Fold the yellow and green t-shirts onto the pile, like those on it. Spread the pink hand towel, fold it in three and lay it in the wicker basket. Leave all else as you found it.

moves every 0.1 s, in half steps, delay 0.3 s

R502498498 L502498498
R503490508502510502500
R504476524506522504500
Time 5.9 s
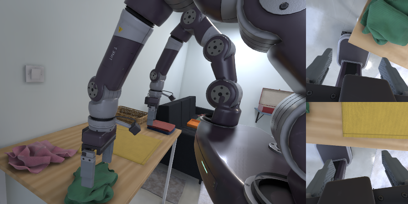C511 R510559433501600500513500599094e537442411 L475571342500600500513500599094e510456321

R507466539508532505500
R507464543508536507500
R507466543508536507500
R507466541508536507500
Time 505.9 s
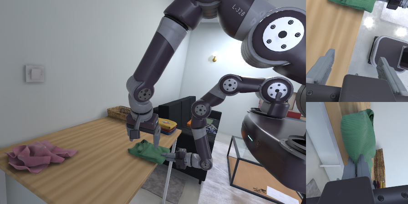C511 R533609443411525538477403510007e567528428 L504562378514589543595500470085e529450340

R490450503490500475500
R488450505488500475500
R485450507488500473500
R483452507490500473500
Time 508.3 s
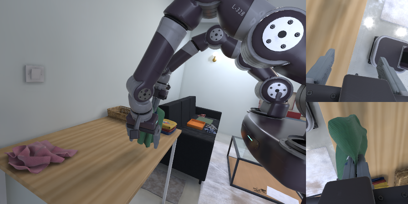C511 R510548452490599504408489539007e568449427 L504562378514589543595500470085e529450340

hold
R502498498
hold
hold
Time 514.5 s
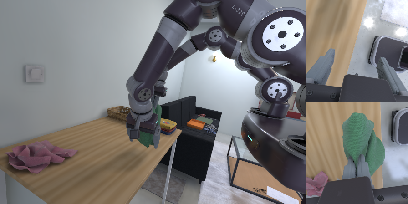C511 R510547453492600504592508462007e568450430 L504562379514589544595500470085e530450342

B511449500
B512443500
B514438500
R504498500500502500500 B514434500
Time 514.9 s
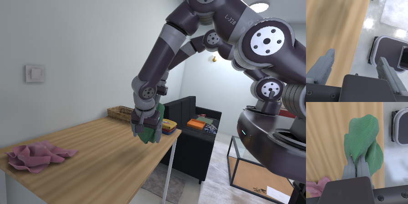C511 R513547469492600503592508462007e571450447 L507562395514589543595500470085e533450360

B515431499
B515429499
R502498502 B516429500
R502498500 B515431500
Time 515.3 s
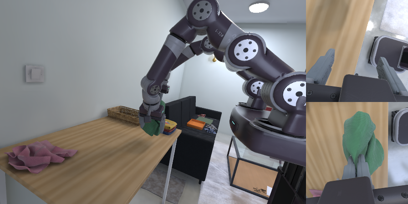C511 R518547495493600504592508461007e576450474 L512562421514589543595500470085e538450387

B514434500
B513439499
B512440504
B508447504
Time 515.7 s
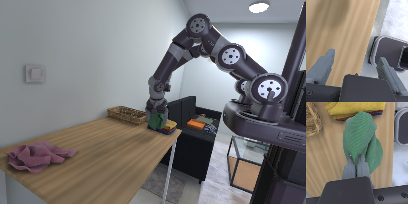C511 R524547526493600503591508460007e582450503 L518562451514589543595500470085e543450415

B507457499
B507467497
B506478498
B506491497
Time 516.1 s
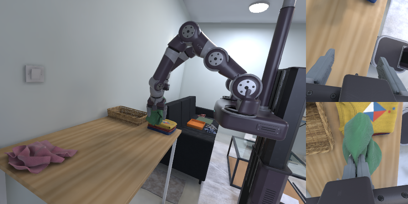C511 R528547548493600503592508461007e590446525 L522561473514589543595500470085e552446438

hold
hold
hold
L511498509
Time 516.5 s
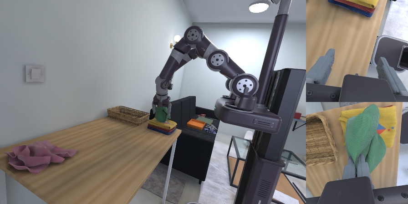C511 R529547557493600503592508461007e590447531 L523562482514589543595500470085e552447444

hold
hold
hold
hold
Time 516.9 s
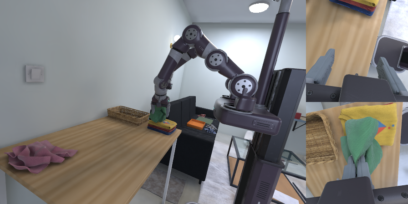C511 R530546555493600504592508461007e590447532 L523561481514589543595500470085e552447445

hold
L506502502
L506502502
R506502502
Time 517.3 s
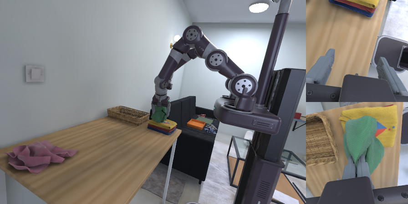C511 R530547556493600504592508461007e590447532 L523561481514589543595500470085e552447445

L506500500
hold
hold
L506502502
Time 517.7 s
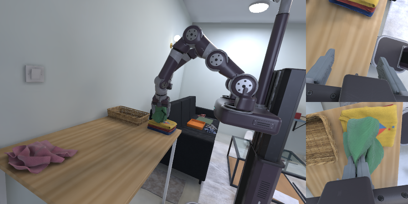C511 R530547556493600504592508461007e590447532 L523561481514589543595500470085e552447445

hold
hold
hold
hold
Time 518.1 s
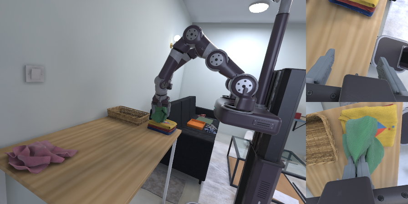C511 R530547556493600504592508461007e590447532 L524561481514589543595500470085e552447445

hold
hold
hold
hold
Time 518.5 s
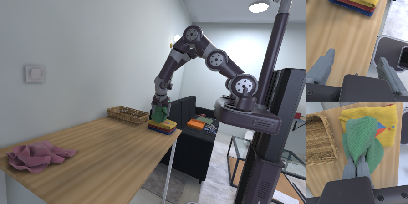C511 R530547556493600504592508461007e590447532 L524561481514589543595500470085e552447445

hold
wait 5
L496494522510502497500
L487488539521504493500
L483488545527504492500
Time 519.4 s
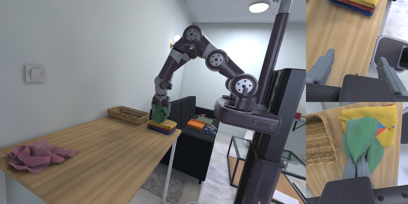C511 R530547556493600504592508461007e590447532 L524561481514589543595500470085e552447445

L483486545527502492500
L483486545527504492500
L485484547527504490500
L488486551525504490500
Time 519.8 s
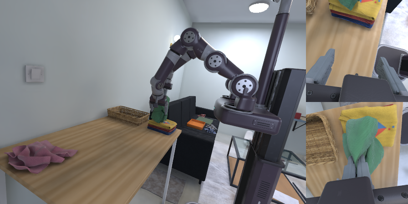C511 R530547556493600504592508461007e590447532 L519559489520580556595500468085e548452444

L492488554523504492500
L494488556523504494500
L494488556523504492500
L494488556523504492500
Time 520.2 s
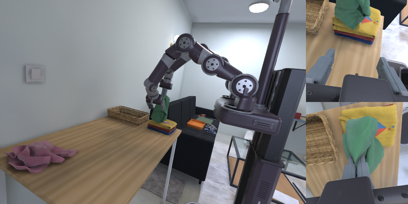C511 R530547556493600504592508461007e590447532 L516556499527568568593499464085e544459446

L496490550521504491500
L500494532514502495500
hold
hold
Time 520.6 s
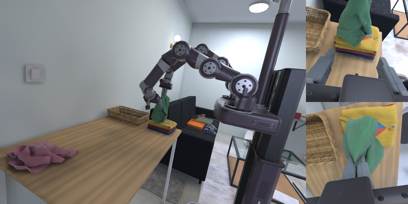C511 R530547556493600504592508461007e590447531 L513553510533556576592499461085e541467449

hold
hold
hold
L506502504
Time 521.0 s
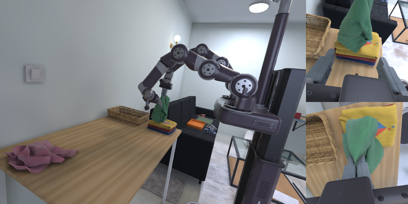C511 R530546556493600504592508461007e590447531 L513553511534553578592500461085e541468449

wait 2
L506500502
hold
L508500507502500500500
L514500525512500495500
L523502546525500490500
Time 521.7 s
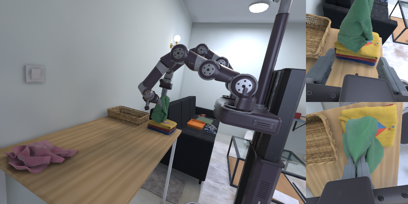C511 R530547556493600504592508461007e590447531 L513553512534553578592500461085e541469450

L528502556531498486500
L528502558533498486500
L528500556533500486500
L528500556533500486500
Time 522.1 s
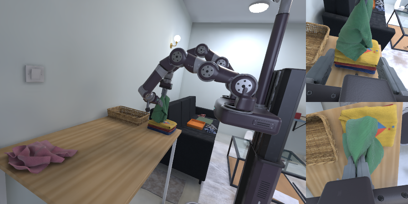C511 R530547556493600504592508461007e590447532 L515554518536543583592500460085e540473452

L528498556533500486500
L526498552529498488500
L520500532519498491500
hold
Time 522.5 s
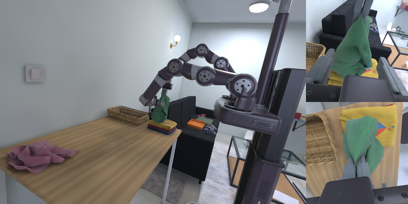C511 R530547556493600504592508461007e590447531 L520554531539516590592500460085e540489459

L508498501
hold
hold
hold
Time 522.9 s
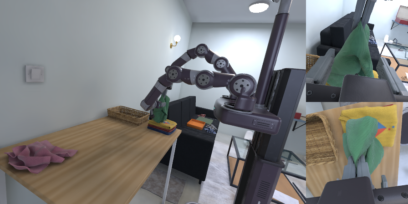C511 R530547556493600504592508461007e590447531 L522554535539507592592499461085e541494461

hold
hold
hold
hold
hold
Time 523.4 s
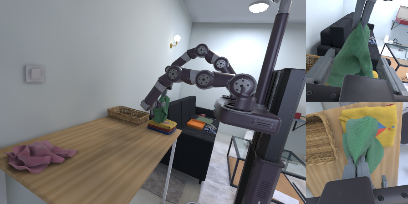C511 R530547556493600504592508461007e590447531 L522554535539507592592499461085e541494461

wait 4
L508500503502500500500
L513500517508500497500
L522498534515500493500
L525498542517500493500
L525498540517500493500
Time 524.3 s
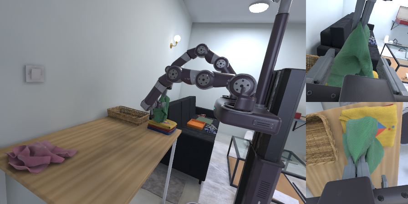C511 R530546556493600504592508461007e590447531 L522554536539505592592500461085e541495462

L518498523512498495500
L512498507
hold
hold
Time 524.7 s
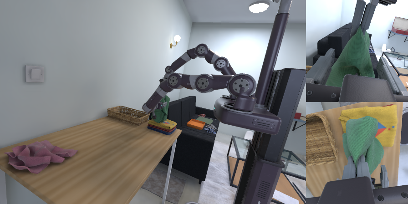C511 R530547556493600504592508461007e590447531 L526554544540493592592500460085e544504466

hold
hold
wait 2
L506498498500500500496
hold
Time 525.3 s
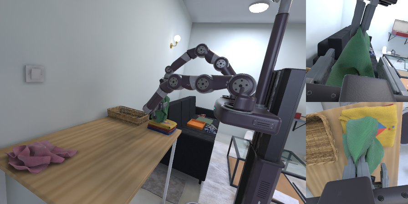C511 R530547556493600504592508461007e590447531 L526554544539493592592500461085e544504466

L506498498500500500496
hold
L508498501500500500496
hold
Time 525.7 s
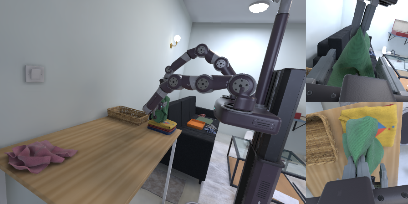C511 R530547556493600504592508461007e590447531 L526554544539493592592500461077e544504466

L508500499500500500496
hold
L506498498500500502496
hold
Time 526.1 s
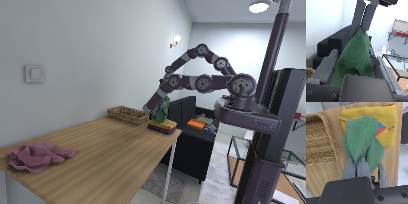C511 R530547556493600504592508461007e590447531 L526554544539493592592499461069e544504466

L506498498500500500496
hold
L508498499500500500496
L508498501
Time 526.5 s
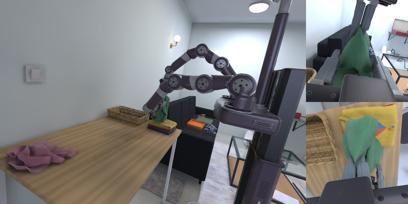C511 R530547556493600504592508461007e590447531 L526554544539493592592500460061e544504466

L508498501500498500496
hold
L506498498500500500496
hold
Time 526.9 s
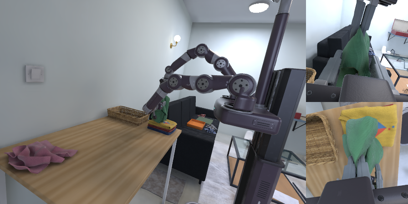C511 R530547556493600504592508461007e590447531 L526554544539493592592500461053e544504466

L506498498500500500496
hold
L508498499500500500496
hold
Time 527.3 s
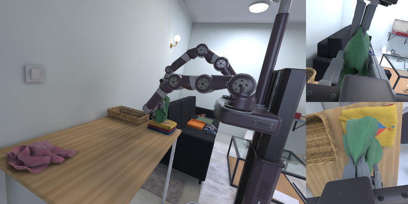C511 R530547556493600504592508461007e590447531 L526554544539493592592500461045e544504466

L508500501500500500496
hold
L506498498500500500496
hold
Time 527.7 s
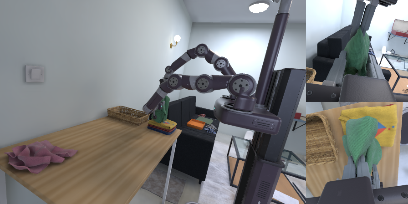C511 R530547556493600504592508461007e590447531 L526554544539493592592499460037e544504466

L506498498500498500496
hold
L508498501500500500496
hold
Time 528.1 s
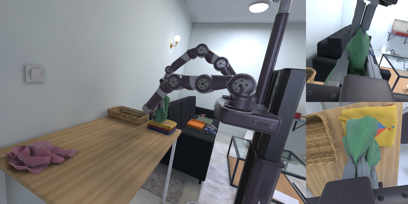C511 R530547556493600504592508461007e590447531 L526554544539493592592499461029e544504466

L508498499500500502496
hold
L506498498500500500496
hold
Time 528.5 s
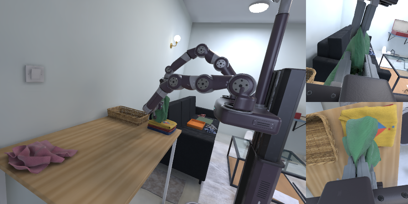C511 R530547556493600504592508461007e590447531 L526554544539493592592500461021e544504466

L506500498500500500496
hold
L508498499500500500497
hold
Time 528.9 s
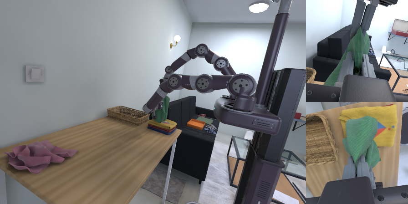C511 R530547556493600504592508461007e590447531 L526554544539493592592500461013e544504466

L508498501500500500497
hold
hold
L506498498
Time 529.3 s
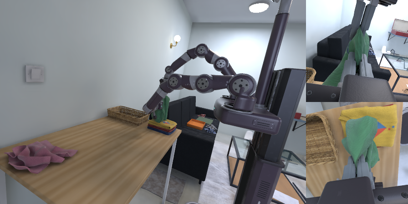C511 R530547556493600504592508461007e590447531 L526554544540493592592499460008e544504466

L506498498502498500497
L506498498502498500506
L508498499500500500500
hold
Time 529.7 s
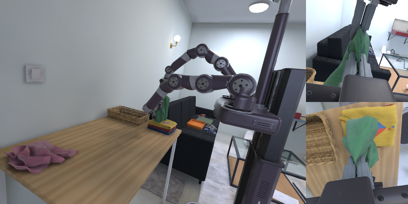C511 R530547556493600504592508461007e590447531 L526554544539493592592500461007e544504466

hold
hold
hold
hold
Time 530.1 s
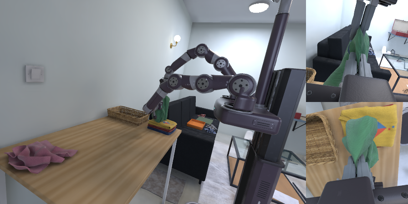C511 R530547556493600504592508461007e590447531 L526554544539493592592500461008e544504466

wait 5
L504494496492500505500
L502490494485498509500
L503488492481498513500
L503488492481500513500
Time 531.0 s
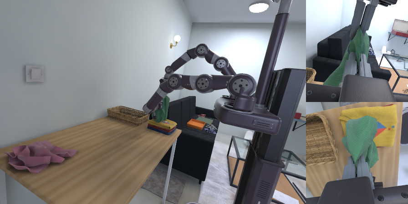C511 R530547556493600504592508461007e590447531 L526553544539495592592500461008e544502466

L502486494481500513500
L502488494481500511500
L501488492481500511500
L501488492481500513500
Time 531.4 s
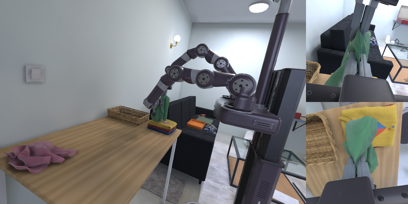C511 R530547556493600504592508461007e590447531 L525551542538511592592502461008e544490465

L502488494481500513500
L504488498481500511500
L504488498481498511500
L504488498481498513500
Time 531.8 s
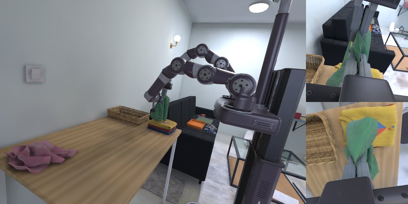C511 R530547556493600504592508461007e590447531 L524549541537526589592505461008e545479464

L504488498481498513500
L504488498481498513500
L504488498481498511500
L502488498483500511500
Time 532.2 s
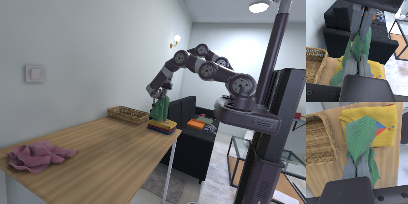C511 R530547556493600504592508461007e590447531 L523546540533541585592507461008e548470464

L504492498489500507500
L504498500
hold
hold
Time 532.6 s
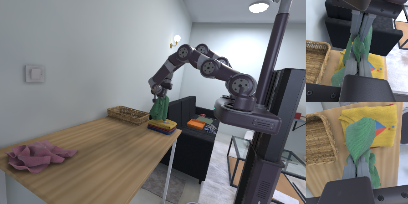C511 R530546556493600504592508461007e590447531 L523544539529553580592508461008e552464464

hold
hold
hold
L506500500
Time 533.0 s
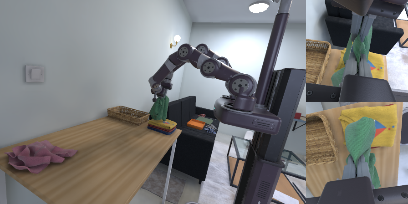C511 R530547556493600504592508461007e590447531 L523544539529553580592508461008e552464464

hold
hold
hold
hold
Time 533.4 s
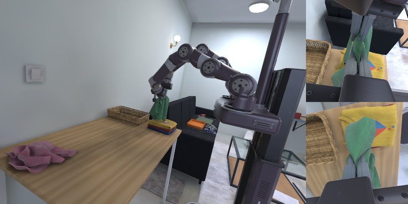C511 R530546556493600504592508461007e590447531 L523544539529553580592508461008e552464464

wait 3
B500503500
B499510500
B498521499
B497531499
B496541498
B495550498
B495557498
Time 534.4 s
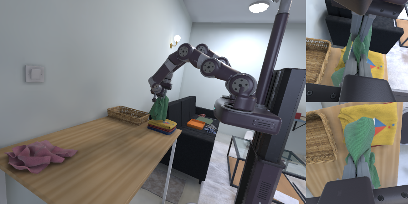C511 R528547552493600503592508461007e588447524 L522544535529553579592508461008e550463456

B494562499
B492566499
B491568500
B491569500
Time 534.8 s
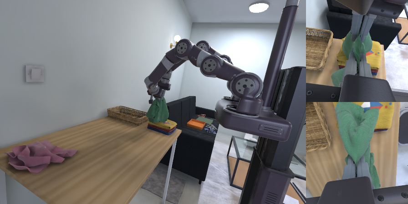C511 R523546530492600504591508460007e582446502 L516544514529553580592509461008e543463435

B491570501
B492570500
B492568499
L510494501 B493563499
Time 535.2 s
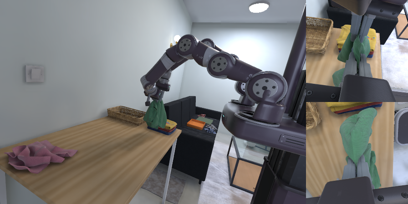C511 R516547504492600503591508460007e570450474 L510544488529553579591509461008e532467407

B493557500
B494551500
B495543499
B496535499
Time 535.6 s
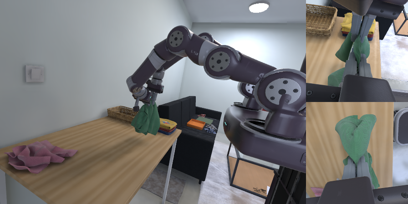C511 R507547477493600504591508460007e563450449 L500544460529553580591509461008e524467381

B497525500
B498515500
hold
hold
